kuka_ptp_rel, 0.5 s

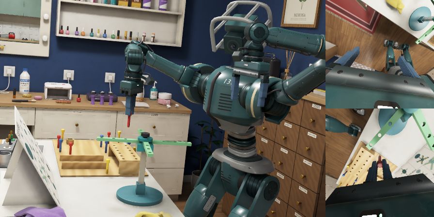R joints 115 30 -104 97 -69 87 119, 456 -110 284, 0 0 -100, 82 57 0, 15. L joints 13 128 13 114 -44 96 -153, 297 349 418, 0 0 -100, 0 -100 0, 110. Torso joints 410. Base. Camera 1265 1336 603, -54 -82 -17, -84 54 10

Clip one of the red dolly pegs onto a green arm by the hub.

R: PTP_REL {A1 -0.32, A2 -14.35, A3 2.93, A4 -7.95, A5 2.44, A6 0.19, A7 5.78}
R: GRIP(0.0)
L: PTP_REL {A1 -0.04, A2 0.05, A3 0.05, A4 0.00, A5 0.03, A6 -0.01, A7 0.02}
